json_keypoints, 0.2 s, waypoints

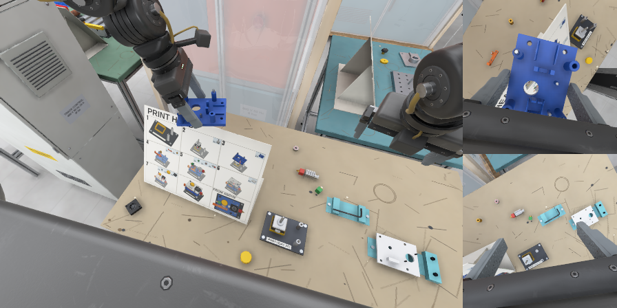R 431 -221 1260, 35 -23 -91, -38 -92 8, 110. L 464 188 1232, 9 -36 -93, -97 -25 1, 90. Base. Head 14 55. Camera 121 18 1575, 55 14 -82, 25 -97 0
{"right": {"points": [389.7, -193.5, 1369.5, 456.1, -161.0, 1254.9, 406.4, -280.2, 1265.6]}, "left": {"points": [453.3, 231.0, 1343.0, 410.6, 174.2, 1231.9, 516.8, 201.5, 1231.2]}, "base": [0.0, 0.0, 0.000], "head": [0.251, 0.961]}

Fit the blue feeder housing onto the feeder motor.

{"right": {"points": [388.7, -193.1, 1369.8, 455.3, -160.6, 1255.3, 405.5, -279.8, 1266.0]}, "left": {"points": [452.2, 231.7, 1344.0, 414.6, 175.9, 1232.9, 511.1, 200.7, 1232.4]}, "base": [-0.1, 0.0, -0.106]}
